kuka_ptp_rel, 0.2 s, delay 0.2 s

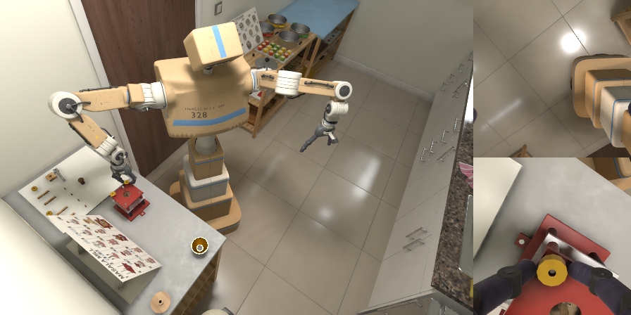R joints -31 115 -24 134 -31 -17 62, 161 -453 143, 0 0 -100, 43 90 0, 27, tips 0 -22 146, 0 22 147. L joints 126 -13 104 91 84 35 -76, 385 414 402, 0 0 -100, 0 -100 0, 126, tips 0 75 146, 0 -74 147. Torso joints 641. Base. Camera 955 -293 1305, -54 29 -79, 34 93 10

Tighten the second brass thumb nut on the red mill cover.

R: PTP_REL {A1 -0.45, A2 0.28, A3 0.50, A4 0.28, A5 -0.24, A6 -0.46, A7 -24.60}
